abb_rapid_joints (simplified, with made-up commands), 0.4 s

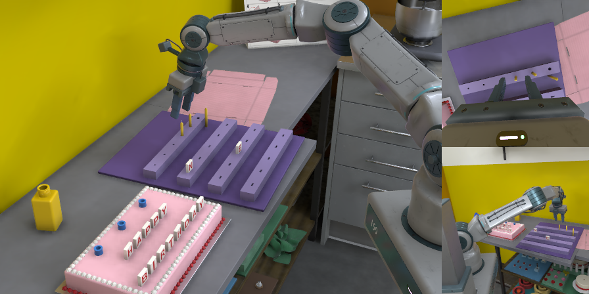R joints -103 -70 -116 63 -64 64 18, 526 -541 107, 20 -16 -97, -62 -79 0, 42. Torso joints 463. Base. Camera 599 847 804, -11 -86 -50, -99 13 0
MoveAbsJ [-102.8,-69.8,-116.0,63.3,-64.2,63.8,17.6], v10, fine, tool0;
g_MoveTo 41.8;
Set_torso [462.6];
Set_base [0.0,0.0,0.0];

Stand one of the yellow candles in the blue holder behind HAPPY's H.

MoveAbsJ [-102.9,-72.0,-117.4,64.2,-65.8,61.0,18.6], v80, fine, tool0;
